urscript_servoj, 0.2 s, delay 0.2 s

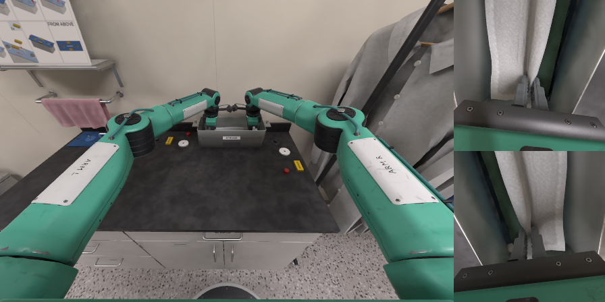R joints 94 8 -108 39 102 -75 -59, 833 -124 66, 14 0 -99, 99 -1 14, 8. L joints 91 3 -99 36 93 -79 -58, 827 76 64, 13 0 -99, -99 1 -13, 7. Torso joints 591. Base. Head 0 41. Camera 142 0 540, 75 0 -66, 0 -100 0
servoj([1.6352, 0.1405, -1.8765, 0.6809, 1.7725, -1.3113, -1.0340]) # right
rq_move(236) # right
servoj([1.5819, 0.0604, -1.7262, 0.6250, 1.6260, -1.3756, -1.0150]) # left
rq_move(238) # left
set_torso([0.591])
set_base([0.000, 0.000, 0.0000])
set_head([0.0017, 0.7205])

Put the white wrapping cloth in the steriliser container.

servoj([1.6305, 0.1338, -1.8692, 0.6677, 1.7851, -1.3551, -1.0441]) # right
rq_move(191) # right
servoj([1.5796, 0.0533, -1.7186, 0.6089, 1.6399, -1.4210, -1.0284]) # left
rq_move(203) # left
set_base([0.000, 0.000, -0.0002])
